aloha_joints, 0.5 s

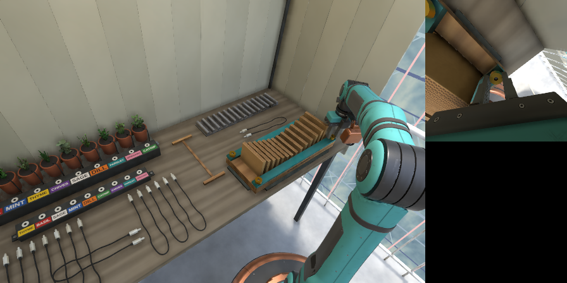R joints 41 3 106 0 70 155, 522 -402 67, 0 0 -100, -27 -96 0, 25. Base. Camera -26 397 805, 66 -27 -70, -36 -93 3
[0.717, 0.055, 1.856, -0.001, 1.226, 2.703, 0.23, 0.000, 0.000, 0.000]

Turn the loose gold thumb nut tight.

[0.717, 0.056, 1.855, -0.002, 1.228, 2.903, 0.00, 0.000, 0.000, 0.000]
